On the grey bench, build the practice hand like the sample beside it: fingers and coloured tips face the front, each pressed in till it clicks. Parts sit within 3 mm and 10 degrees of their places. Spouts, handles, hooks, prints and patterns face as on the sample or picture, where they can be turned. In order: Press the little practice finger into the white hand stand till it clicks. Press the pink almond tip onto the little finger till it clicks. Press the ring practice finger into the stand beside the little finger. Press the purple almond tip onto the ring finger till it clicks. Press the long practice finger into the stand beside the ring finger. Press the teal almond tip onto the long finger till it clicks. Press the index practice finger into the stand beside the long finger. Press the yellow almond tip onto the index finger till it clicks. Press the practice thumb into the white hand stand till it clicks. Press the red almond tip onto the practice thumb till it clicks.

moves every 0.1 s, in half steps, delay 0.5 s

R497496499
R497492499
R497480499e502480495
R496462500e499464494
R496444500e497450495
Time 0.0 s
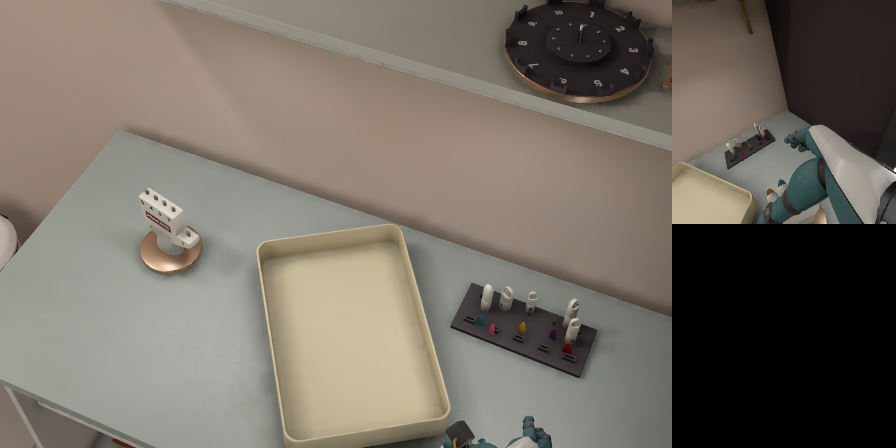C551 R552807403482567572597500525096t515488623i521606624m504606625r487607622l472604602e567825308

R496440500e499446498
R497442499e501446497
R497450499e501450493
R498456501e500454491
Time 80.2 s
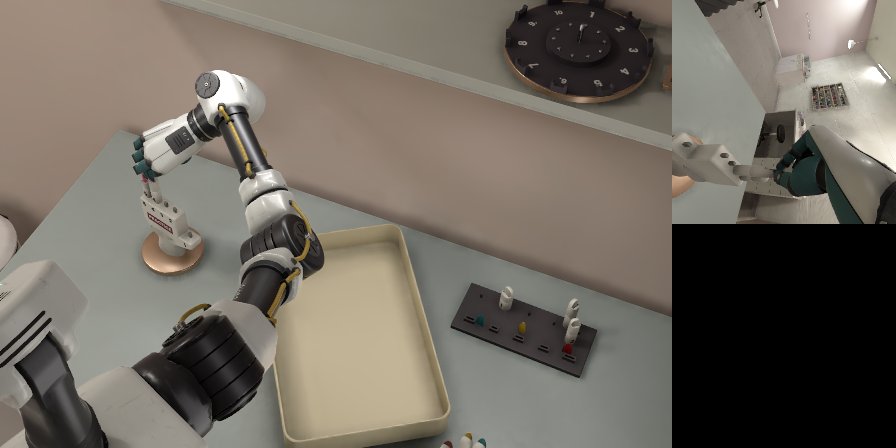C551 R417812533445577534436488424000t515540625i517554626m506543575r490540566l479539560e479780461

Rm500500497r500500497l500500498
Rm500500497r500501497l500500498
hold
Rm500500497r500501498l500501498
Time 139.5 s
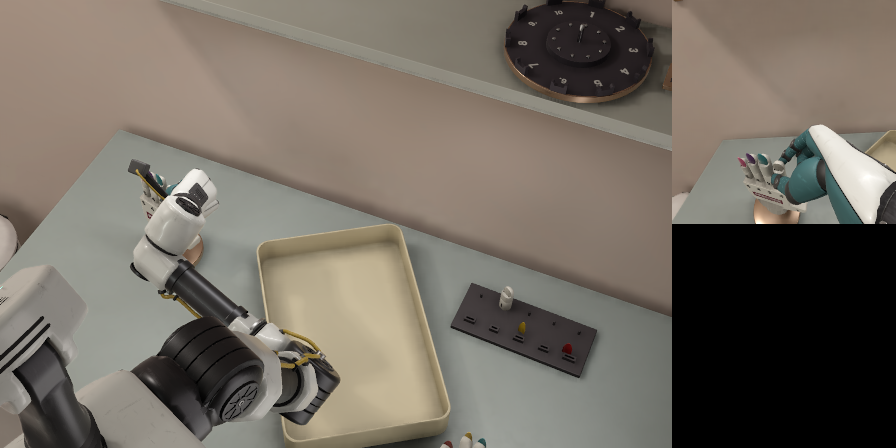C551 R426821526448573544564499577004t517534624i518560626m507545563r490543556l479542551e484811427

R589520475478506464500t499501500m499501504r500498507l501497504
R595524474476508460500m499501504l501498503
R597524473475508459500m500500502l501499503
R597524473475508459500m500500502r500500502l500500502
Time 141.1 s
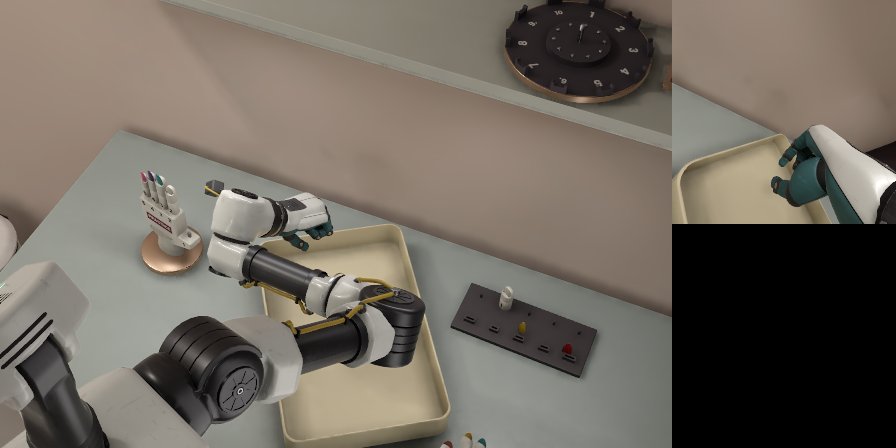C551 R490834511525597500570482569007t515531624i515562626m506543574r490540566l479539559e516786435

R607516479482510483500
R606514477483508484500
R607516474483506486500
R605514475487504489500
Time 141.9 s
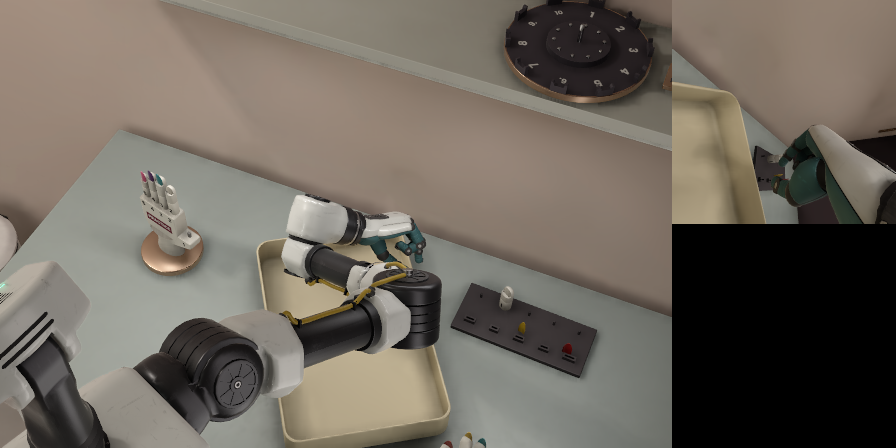C551 R534842503552579466574479564007t515531624i515562626m506543574r490540566l479539559e522776435

R594518472499492510500
R581520472499494512500
R554518478502494508500
R529520478
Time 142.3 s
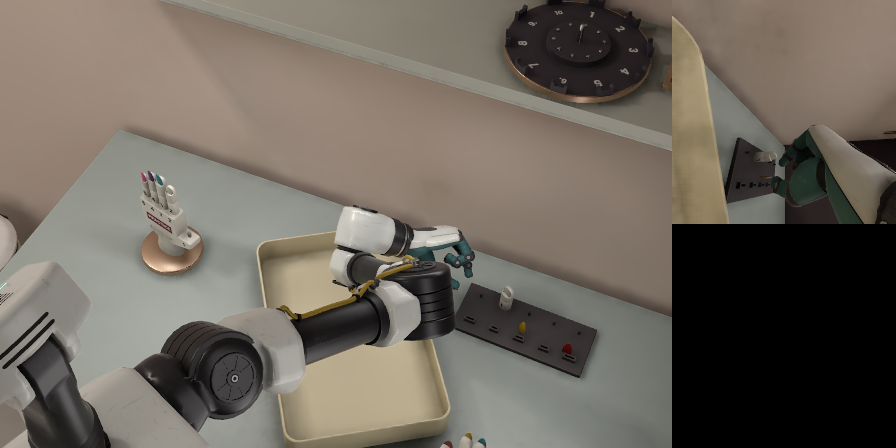C551 R556846498555573459574480564007t515531624i515562626m506543574r490540566l479539559e526770435

R509512486501498502500
hold
hold
hold
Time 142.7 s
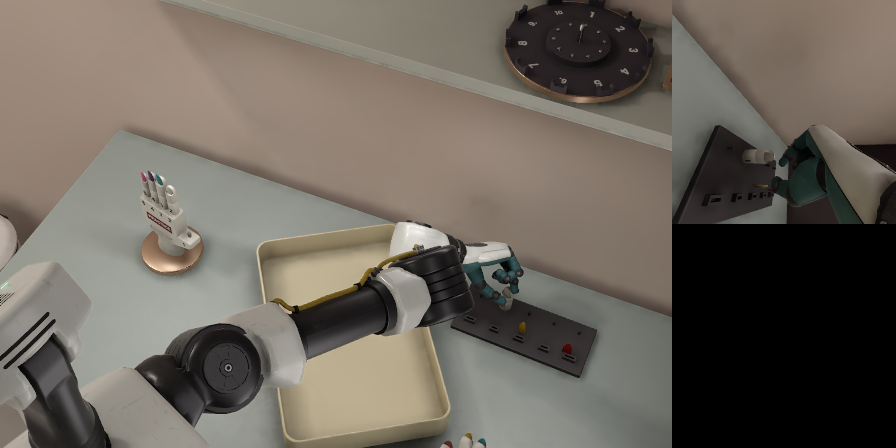C551 R576851493552575459573486567007t515531624i515562626m506543574r490540566l479539559e529762434

hold
hold
hold
R495490496
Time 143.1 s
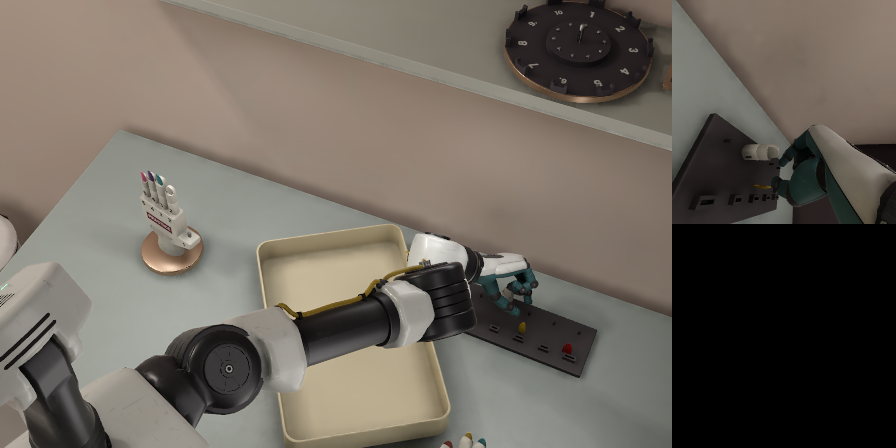C551 R580855491551577461572487568007t515531624i515562626m506543574r490540566l479539559e530765431

R495488496
hold
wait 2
R494504485
R493516470500498500500
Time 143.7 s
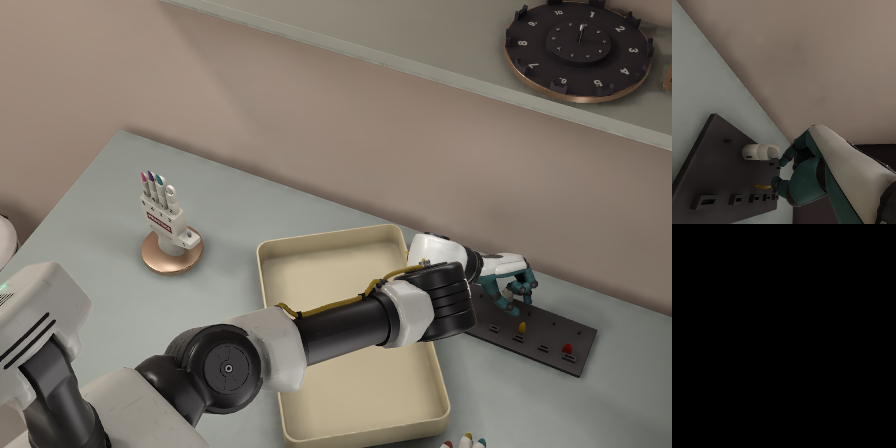C551 R580855491551577461572487568007t515531624i515562626m506543574r490540566l479539559e531765431

R497520465
R504516470t500505500i501494500
R504508482
R501502490t500505500i501494500
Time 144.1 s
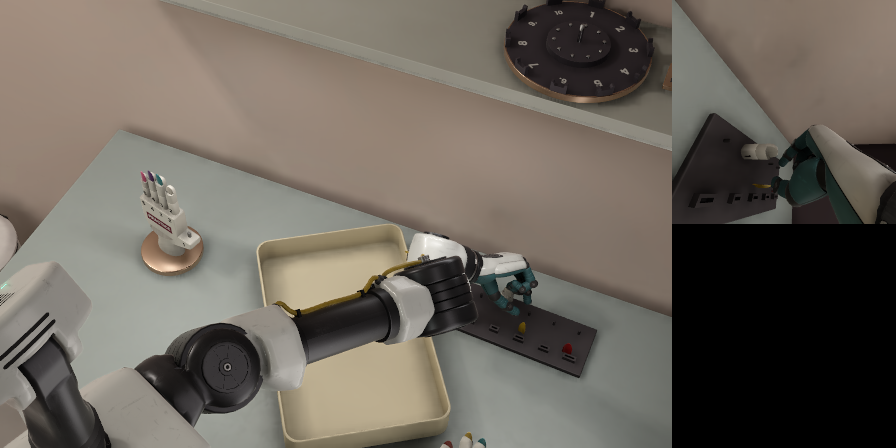C551 R580854490551577461572487568007t515531624i515562626m506543574r490540566l479539559e531764431

R497496499t499504500i500494500
Rt499504500i500494500
Rt500504500
Rt500505500
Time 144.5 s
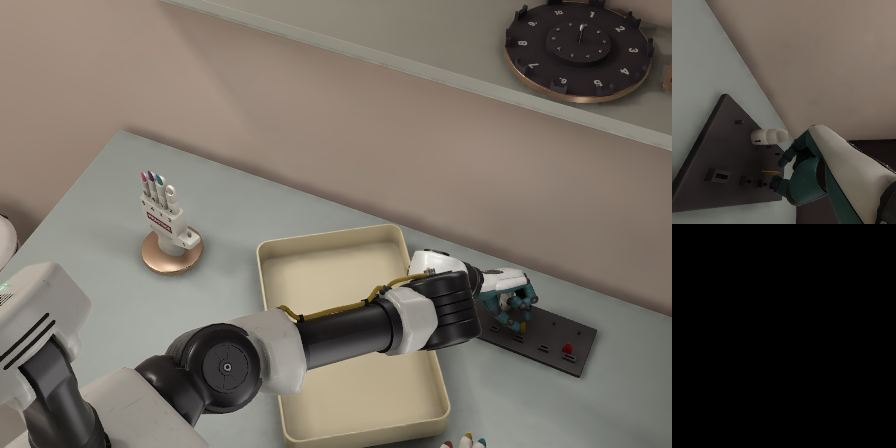C551 R580859485551577461571487569003t515533624i516559626m506543574r490540566l479539559e532766428

Rt501504499i501495499
Rt501507497i502491497m500500497r500500497l501501498
Rt501506497
R494486501499498498500t501509497i501492497m500500497r500500497l501500497
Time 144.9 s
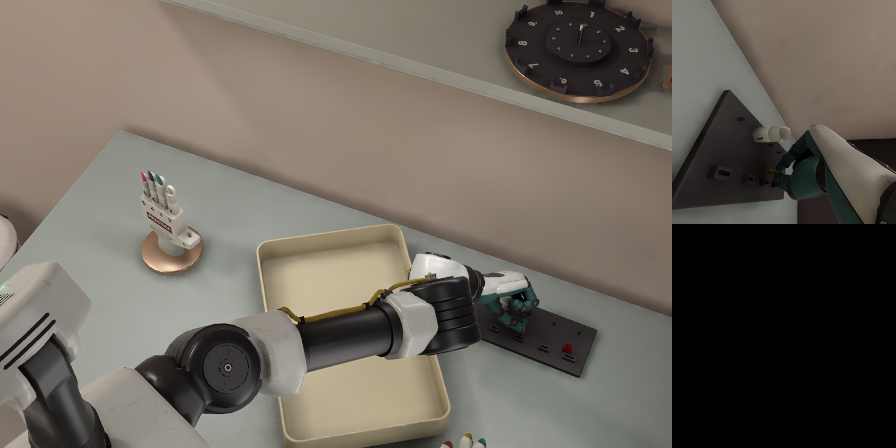C551 R580860484551577461571487569000t515538625i516553626m506543574r491540566l479539559e532768427

R489474506495496498500m500500497r500500497l500500498
R472464515486488496500i500495498m500500497l500500498
R450464525474478494500m500500497r500500497l500500498
R430468535465470489500
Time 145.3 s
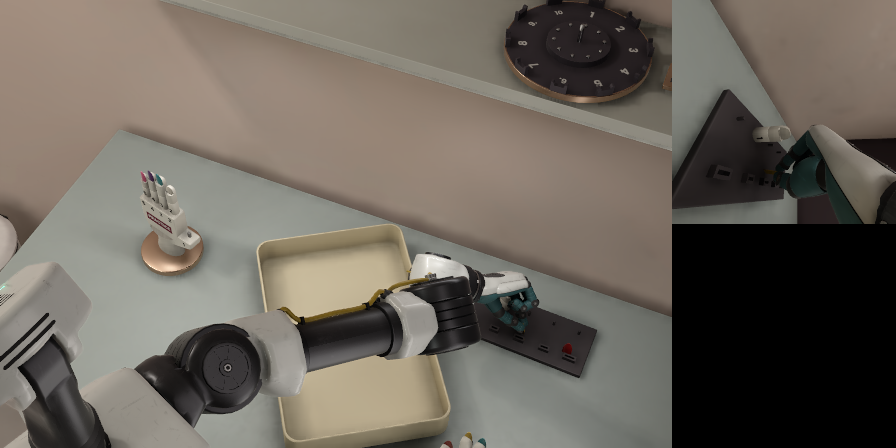C551 R580859484551577461571487569000t515538625i517550625m506543572r491540564l479539558e532767427

R422468540461466487500m500500497r499501498l500501498
R416468543459462488500
R409464547459460491500
R405462547459460492500i501496499m500501499r500501499l500501499
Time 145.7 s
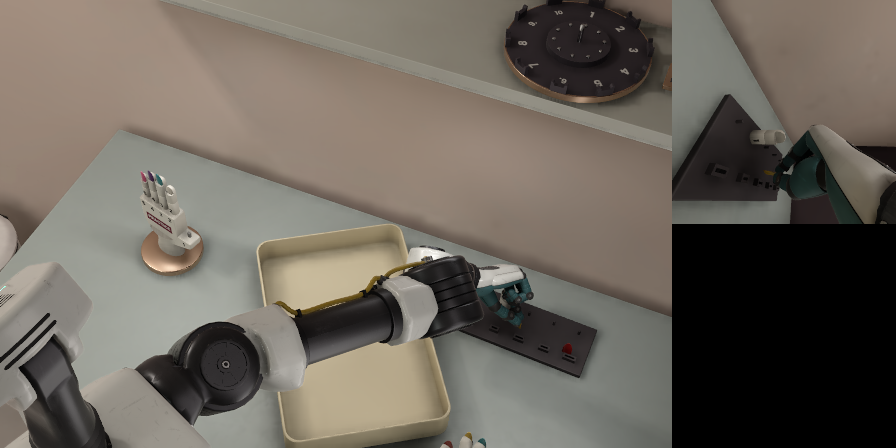C551 R577855486555573460567491574000t515537625i517549625m506543568r491540561l479539555e532762430

R400462547461462496500
R399462548463460499500
R399462548463460504500
R399464545466458505500i501493497r500501499
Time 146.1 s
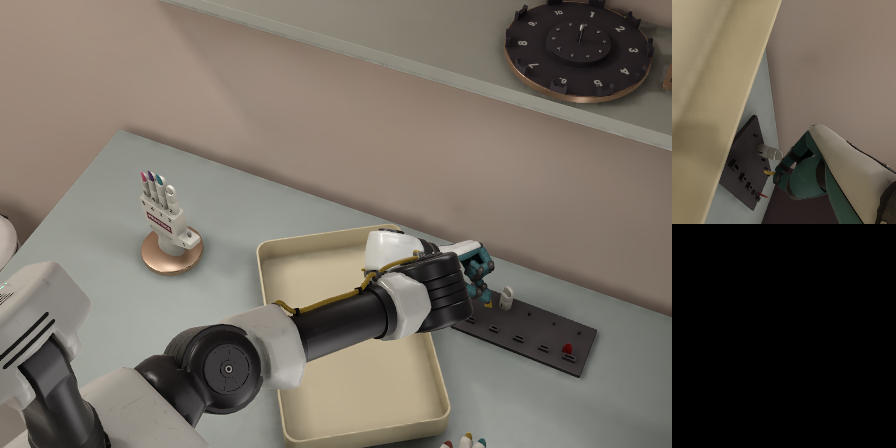C551 R562850495570557457547508588000t515537625i517549625m506544565r490541559l479540553e529764433

R398468543469456510500
R397468540473454512500
R396470538474452514500
R396472535476452515500
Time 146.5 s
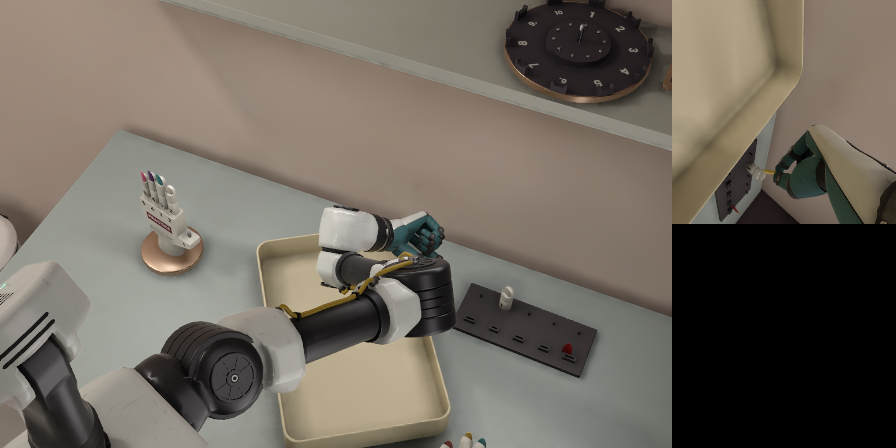C551 R543842505582545465522532592000t515539625i517551625m506544564r490541558l478541552e526769435

R397472533478450519500
R395472529481448519500
R395472525484448520500
R397472519485448519500
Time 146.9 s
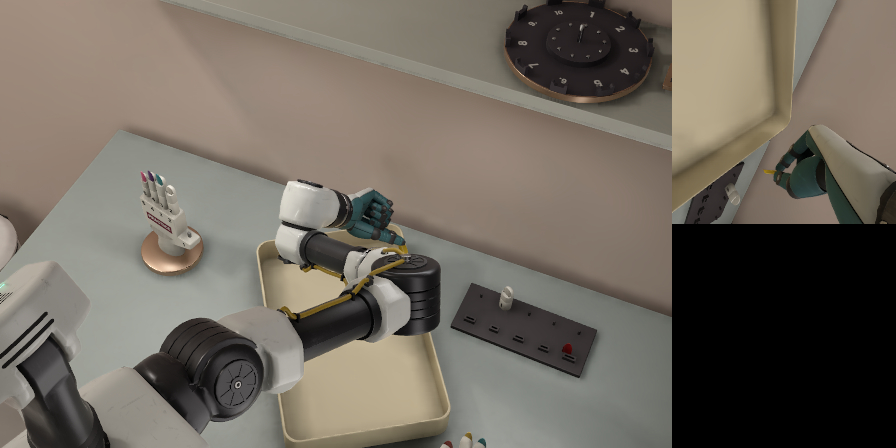C551 R523836515588545482491551586000t515539624i517551625m506544564r490542557l478541552e522772439

R399470516488448520500
R397468512490448519500
R397468508491448521500t502509497
R399468502493446520500
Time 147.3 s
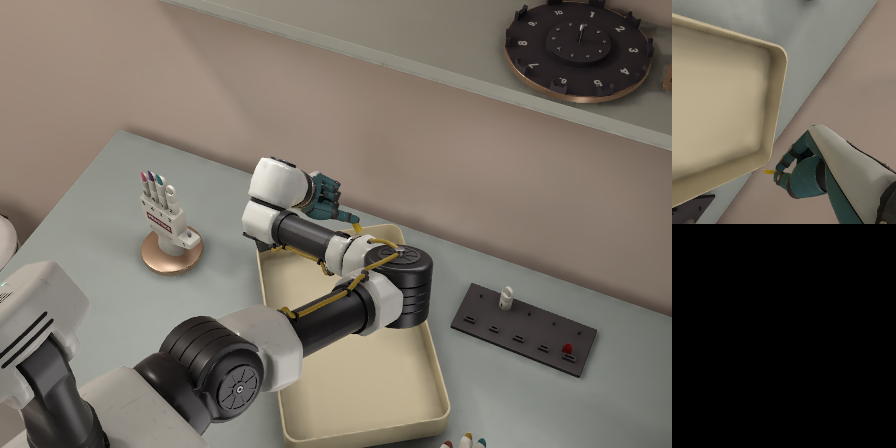C551 R502832523584554506457559568000t515540624i517551625m506544564r490542557l478541552e519772442

R402466499495446521500
R401464494495446521500
R404462490495448521500
R408462490496448522500
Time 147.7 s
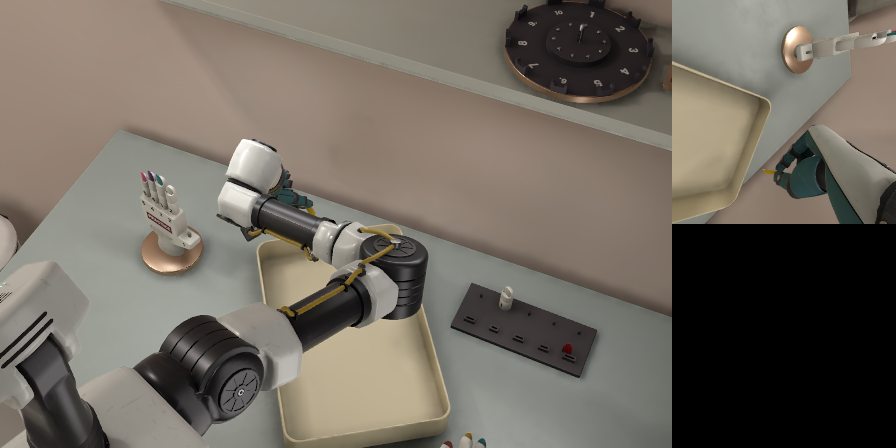C551 R481827527569566529429556542000t515540624i517551625m506544564r490542557l478541552e517771445

R414462487496446522500
R421462488496446522500
R429462491498448522500
R439466492496448522500
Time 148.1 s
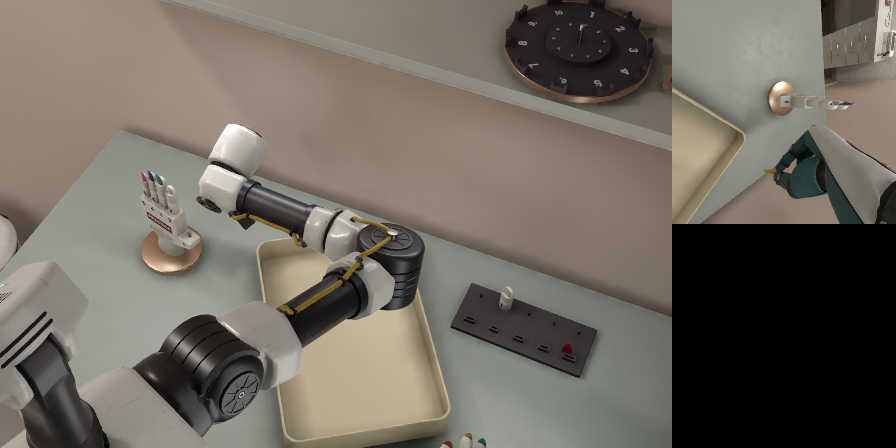C551 R460821527545576548412546509000t515540624i517552625m506544564r490542557l478541552e516768447

R447472494494448523500
R454474495495448525500
R459478495495450528500
R466480496496454530500
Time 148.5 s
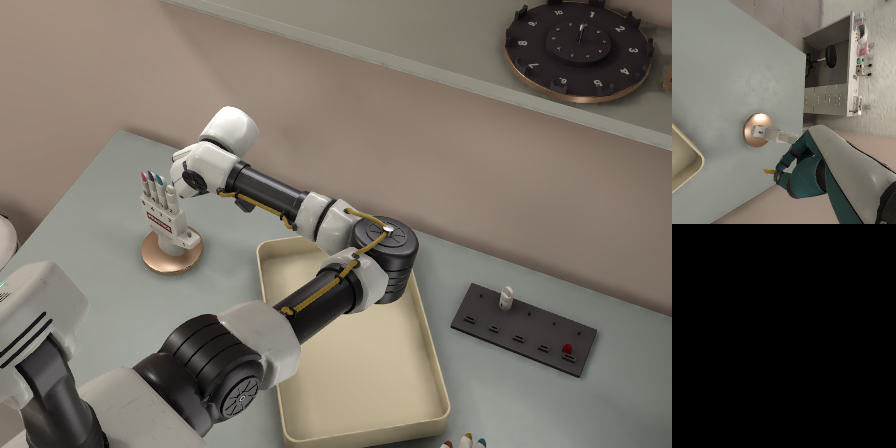C551 R442814525513581557409532475000t515540624i517552625m506544564r490542557l478541552e513768450

R468486495497458529500
R478498496500466525500
R488512499500478516500
R498518501500490509500
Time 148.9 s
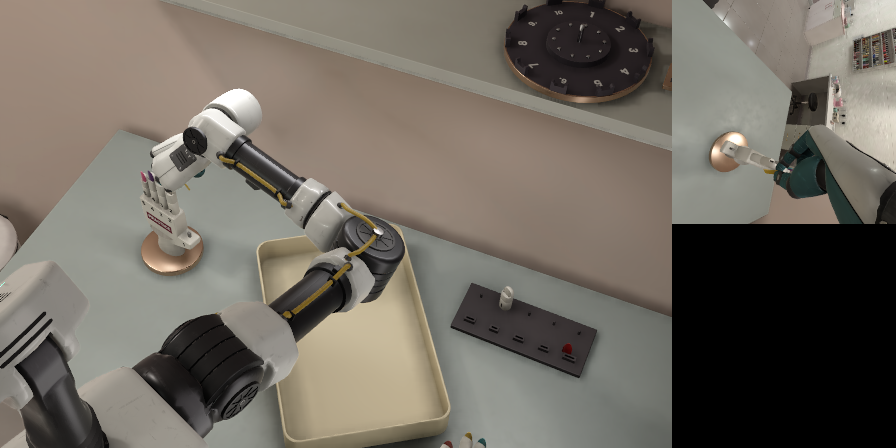C551 R431808525479582553420517443000t515540624i517552625m506544564r490542557l478541552e508771453

R500510500
hold
hold
hold
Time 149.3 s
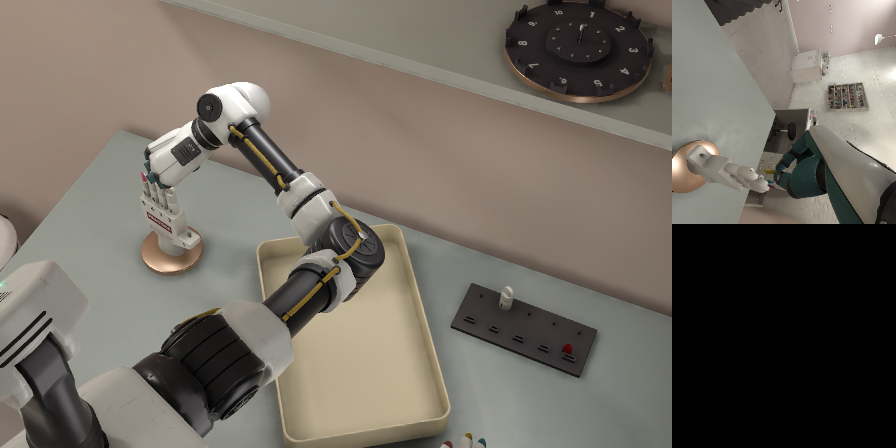C551 R424807524451577542436502423000t515540624i517552625m506544564r490542557l478541552e500775455

R499496498
hold
R499498498t503510497i501491497
R503502501500502500500i501490497m500500499l500500499
R504504503499504503500r500501499
R504506503499506503500
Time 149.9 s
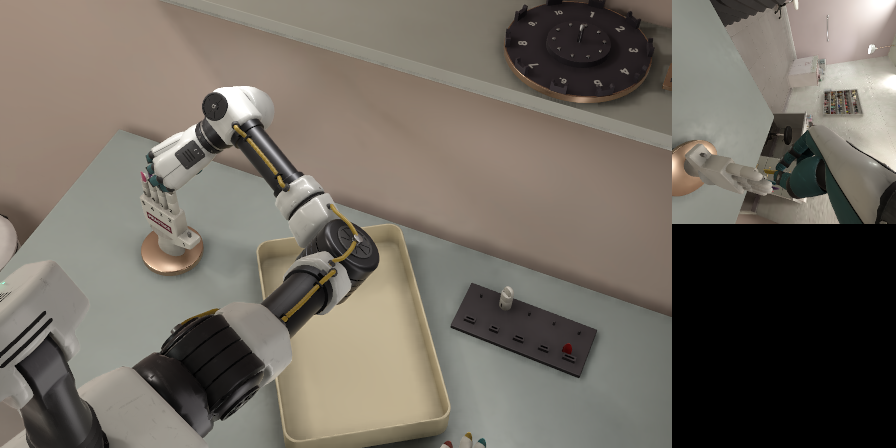C551 R424809524448575541438500422000t515540624i517552625m506544564r490542557l478541552e498777455

R504506503
R503506501
R500506500498500501500
R500508500492500507500
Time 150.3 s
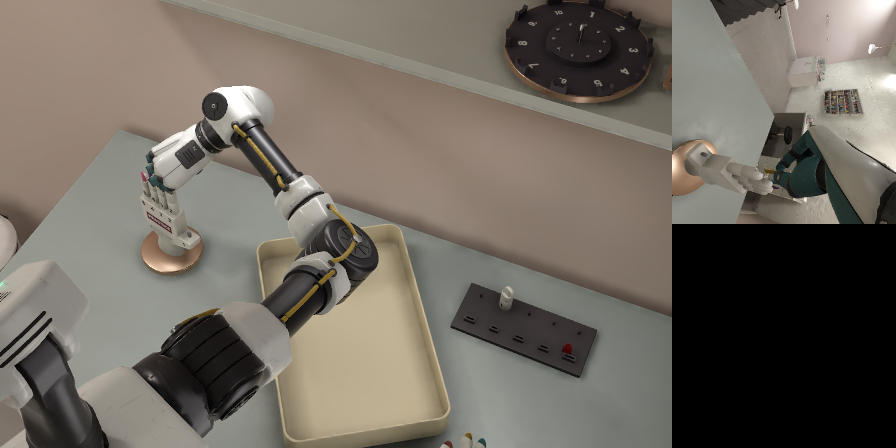C551 R424810525449575541438500422000t516540624i517552626m506544564r490542557l478541552e498777456

R500508500489500508500
R500504500492500507500
R501502497496500502500
hold
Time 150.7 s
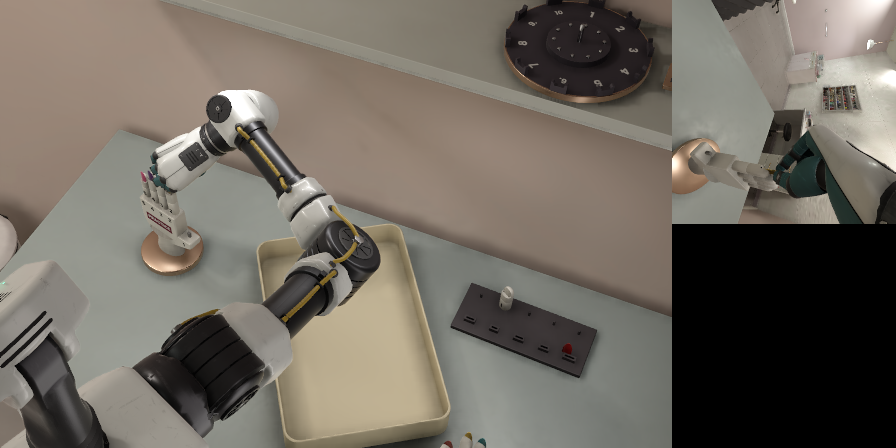C551 R425811526449575542435499424000t516540625i517551626m506544563r490543556l478541551e499777455

hold
hold
R500506500t502516494i502485494
R501512502t503523490i504478490
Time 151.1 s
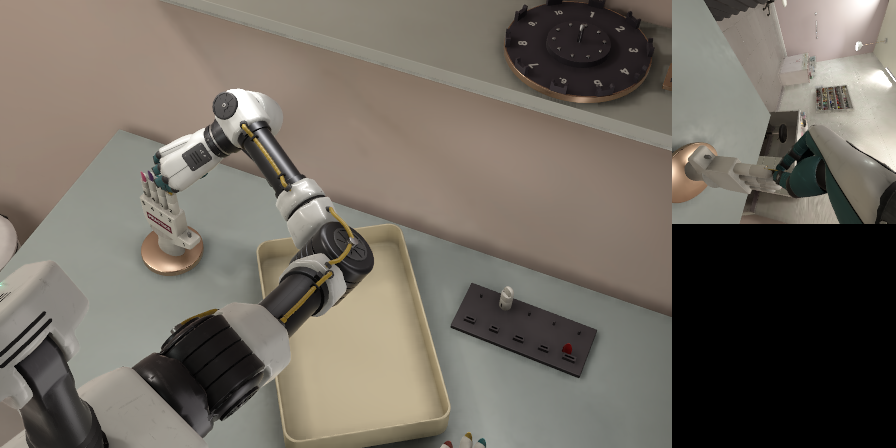C551 R425813526446575538436492424000t516540624i517551626m506544563r490543556l478541551e496778456

R500518500t504524489i505477489
R500520500t505523490
R500520500m500501499
hold
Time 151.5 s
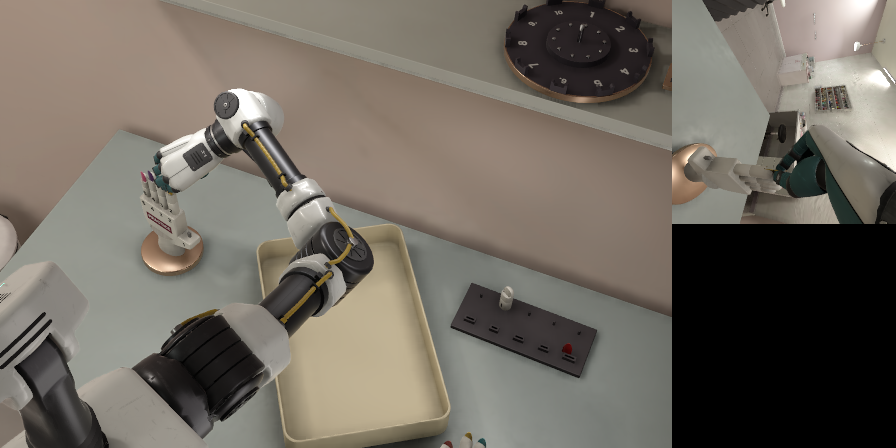C551 R425813526445575538436491424000t515540624i517551626m506544563r490543556l478541551e496778456

R500518500t504520491i505474488
hold
hold
R500516500
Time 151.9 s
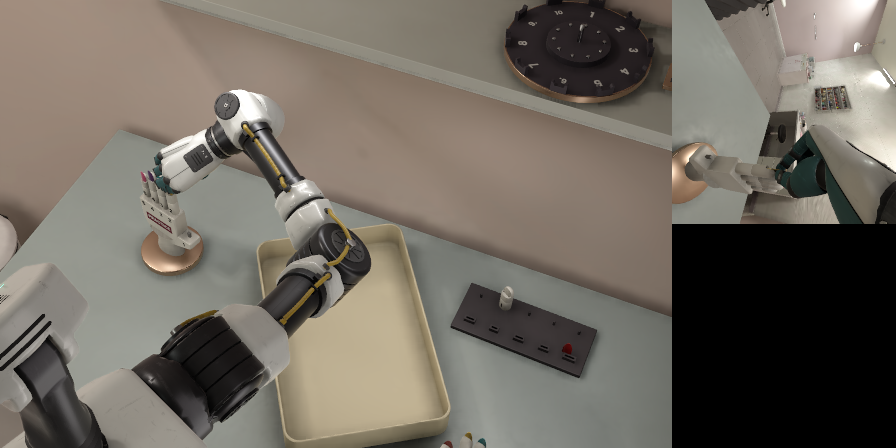C551 R425814526445574538436491424000t514542623i516552626m506544563r490543556l478541551e495779456

hold
R500508500t503510496i503487495
R499496498t501500500i500501500
R499490498t500498500i499502500
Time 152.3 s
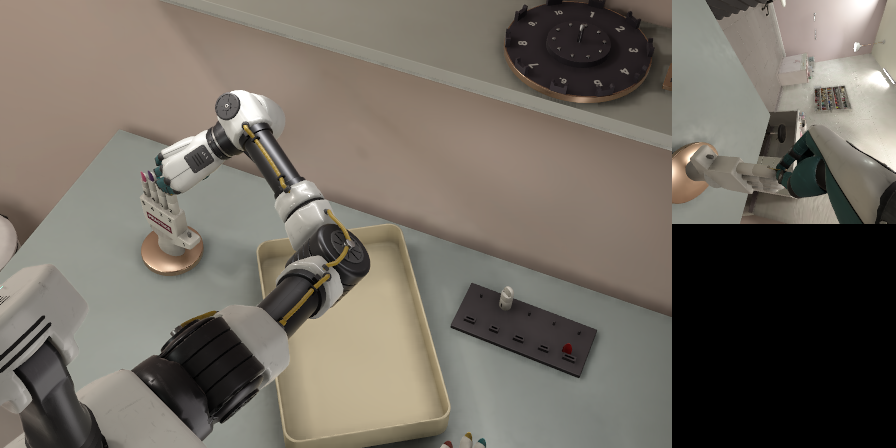C551 R425814526445574538436491424000t512543623i516552626m506545562r490543556l478541551e495779456

R496490497t500496500i499503500
Rt500491500i498508499m500500502r500499502l500500501
Rt502492501m500497504r500500504l500499504
Rt502495501i499505499m500499504r500499504l500499503
Rt502499501i500501500m500499507l501498505
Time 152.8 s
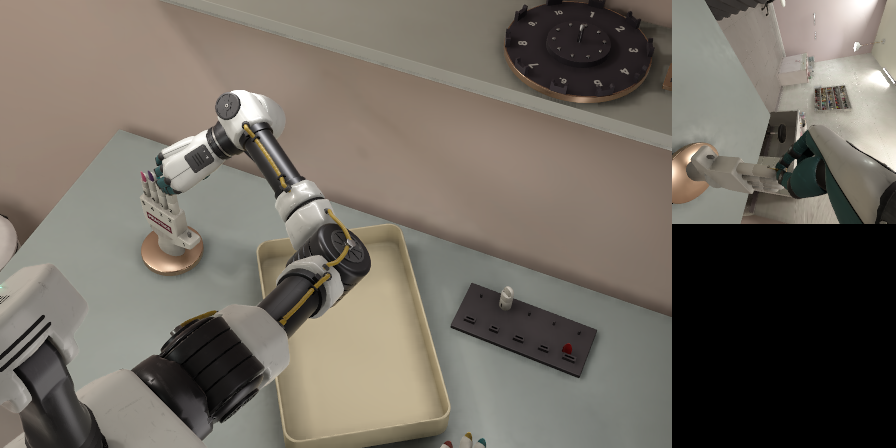C551 R426814526445575538436491424000t512542623i518554626m506545562r490543556l478541551e495779456

Ri500499500r500497504l501500503
R501498497t501500500m500501504r500498504l500500503
R503500496m500500502r500499504l500500502
Rm500500502
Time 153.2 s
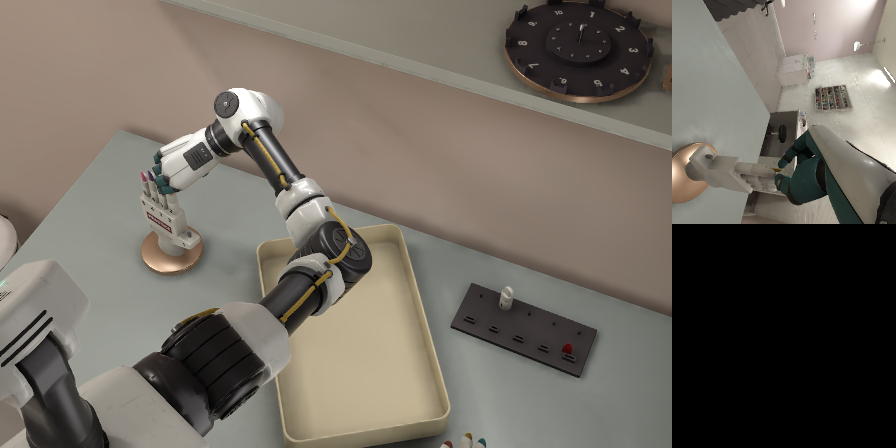C551 R425813527446575538436491424003t513534623i515561626m506544565r490542558l478541553e496779456

R501498497
Rm500500502r500500501l501500501
hold
hold
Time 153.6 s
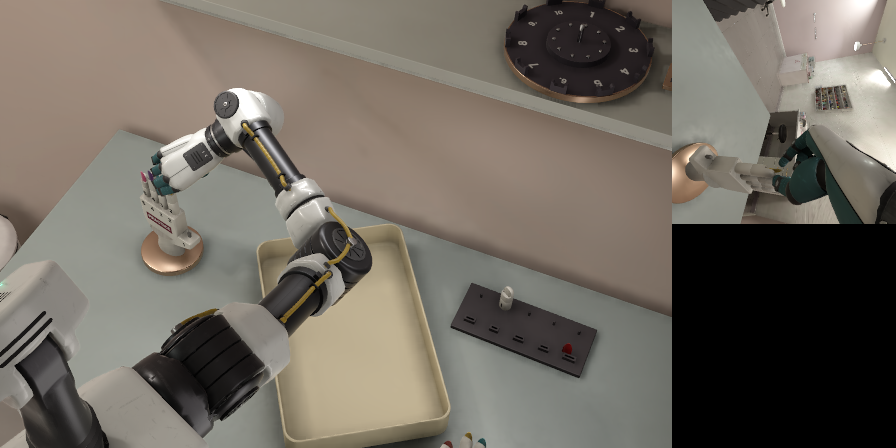C551 R425814526446575538436491424004t515533624i515562625m506544571r490540563l478540557e496779456

R502480495499502498500
R506462494500504496500
R517462498498516488500
R527478504494532480500
R536500508493544474500
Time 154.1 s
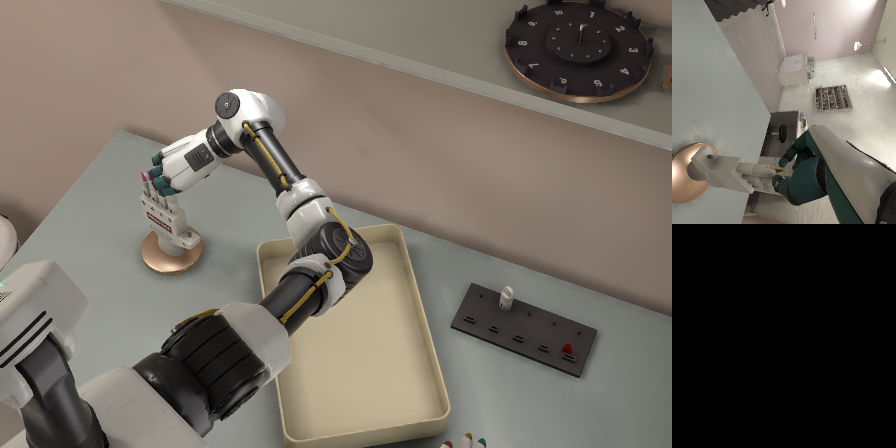C551 R426814526446575538436492424004t515533624i515561625m507543574r490540566l479539559e496779456

R538514511493550474500t500495500i499504500
R539522513496552475500t500490500i499510500
R542526514498554479500i500509500
R547528516500554479500t500494500
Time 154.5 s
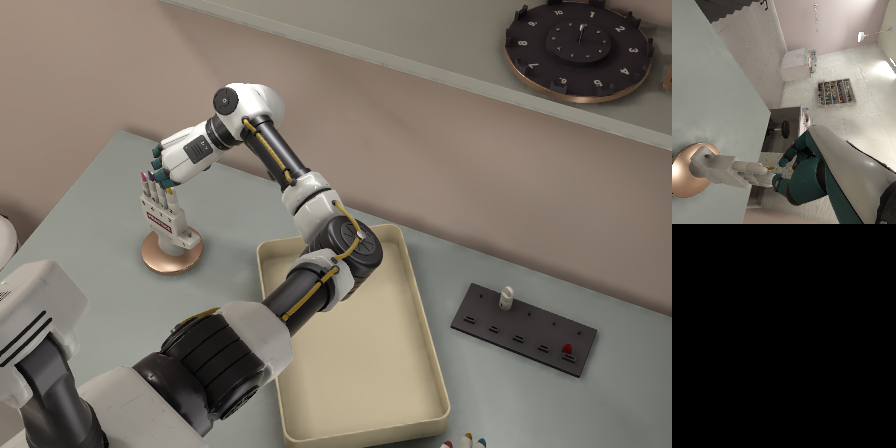C551 R428809527453578540430494429004t515533624i515561625m507543574r490540566l479539560e500775456

R553530514500554479500
R562530514502554478500
R573530517504554478500
R582530517504554478500
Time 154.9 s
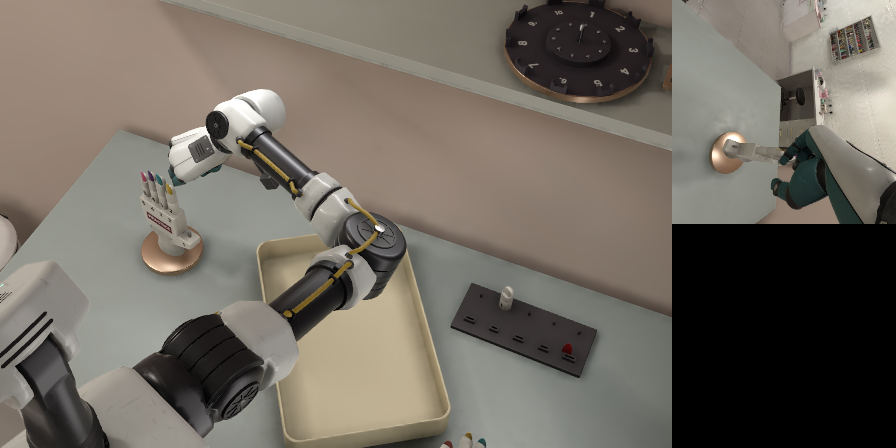C551 R437813530483586548410506457014t515526624i515568625m507544575r490540566l479539560e508770453

R589530518504554478500
R594528515506554477500
R597526511506554477500
R600524505506554478500
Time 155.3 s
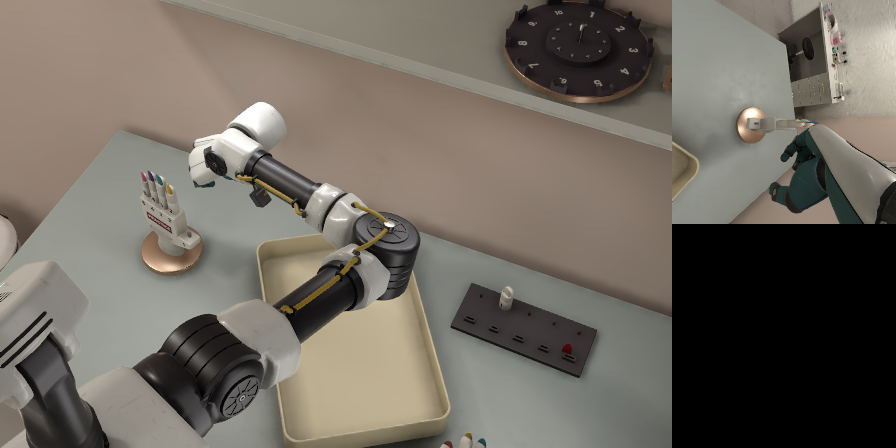C551 R450819533514586549402520493020t515523624i515571625m507544574r490540566l479539560e514766450

R600522500507554480500
R604520494510554481500
R604522487511556483500
R604522482512556484500
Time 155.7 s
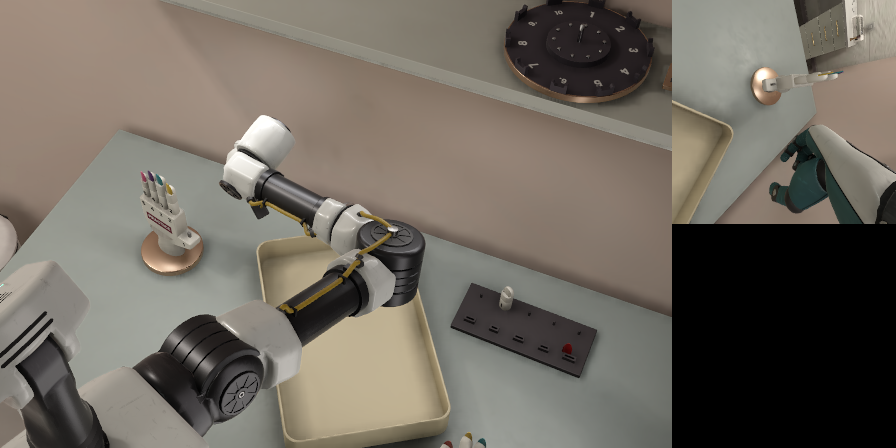C551 R470826537544580540411534530020t515523624i515571625m507544574r490540566l479539560e516767448

R601524477511556487500
R602524470512556489500
R602526466513556491500
R603528460515556494500
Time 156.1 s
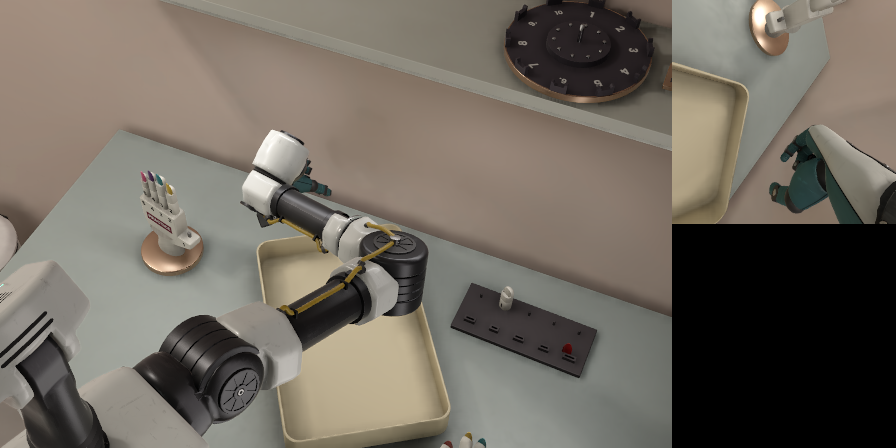C551 R492831537566571523433542561020t515523624i515571625m507544574r490540566l479539560e517770445

R599528456516556496500
R600526453519554497500
R600526449520554496500
R601522448521554498500
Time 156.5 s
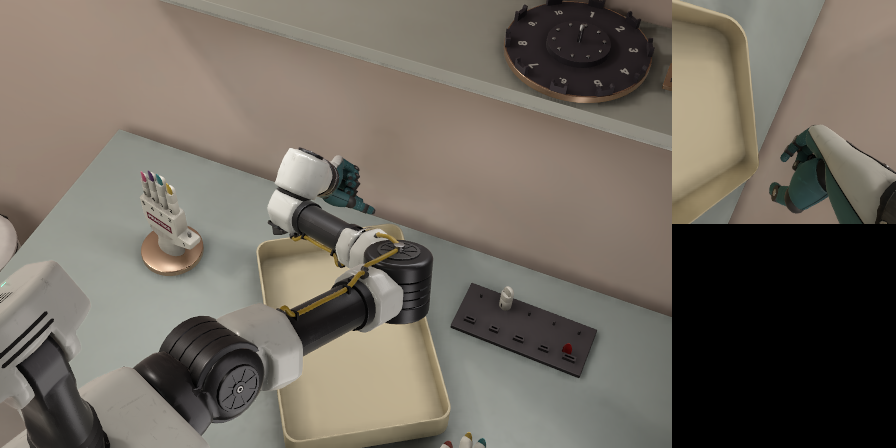C551 R513836531577564500466541585020t515523624i515571625m507544574r490540566l479539560e519771443

R599520447522554499500
R597514448524552498500
R598512445526552497500
R592508448528548496500
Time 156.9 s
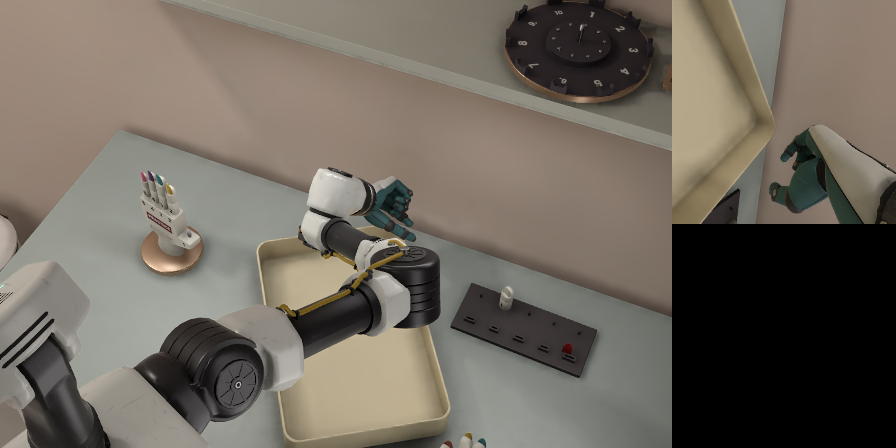C551 R534843522574563478502530595020t515523624i515571625m507544574r490540566l479539560e522770440

R584508453526542497500
R565510460519530497500
R541512471511516499500
R518508483
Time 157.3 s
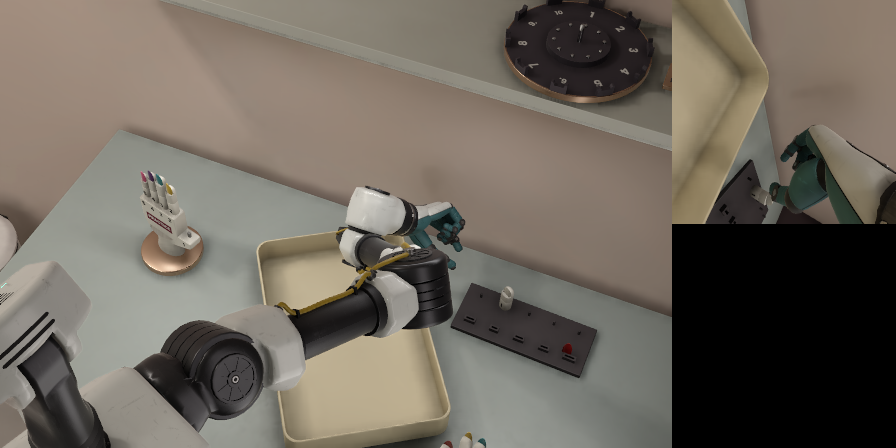C551 R553848512564568463537515591020t515523624i515571625m507544574r490540566l479539560e525768438

R505500493502502499500
hold
hold
hold
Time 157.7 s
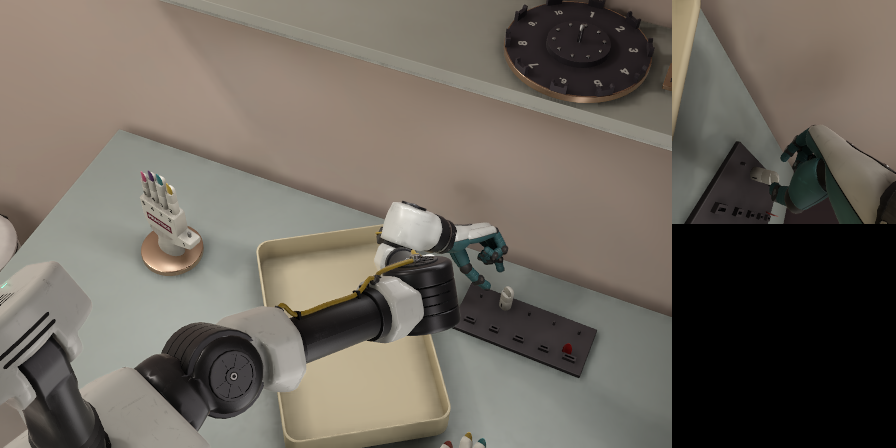C551 R569851503554573458560501580020t515523624i515571625m507544574r490540566l479539560e527768435

hold
hold
R494492497
R494490497
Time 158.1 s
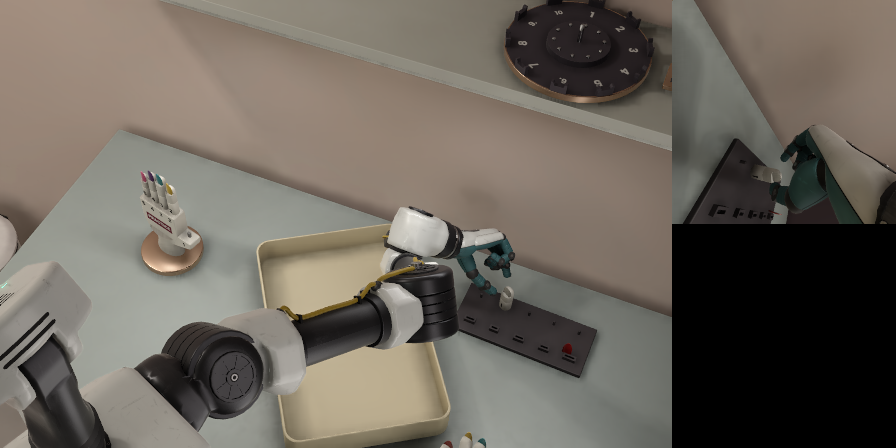C551 R571852502554573458561500579020t515523624i515571625m507544574r490540566l479539560e526770434

hold
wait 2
R508504489
R516514483
R518522479
